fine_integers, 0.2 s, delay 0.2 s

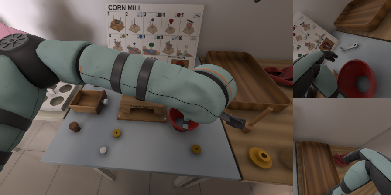R 599 -278 344, 0 0 -100, 54 -84 0, 81, tips 13 -10 103, 18 89 104, 3 90 105. L 456 -120 86, 0 0 -100, -97 26 0, 81, tips 13 27 93, 18 -106 94, 3 -106 95. Base. Camera 234 0 405, 65 1 -76, 1 -100 0
59948,-27759,34368,30128,8901,17,8060,1259,-1034,10330,1783,8899,10428,339,8963,10528,45628,-12005,8580,-19061,24904,27,8060,1274,2708,9305,1764,-10554,9369,340,-10582,9494,0,0,0

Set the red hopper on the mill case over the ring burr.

59976,-27757,34354,30118,8897,7,8060,1258,-1031,10331,1784,8896,10429,337,8961,10529,45516,-11991,5698,-19064,24902,10,8060,1293,2731,9290,1775,-10514,9385,341,-10589,9494,0,0,0
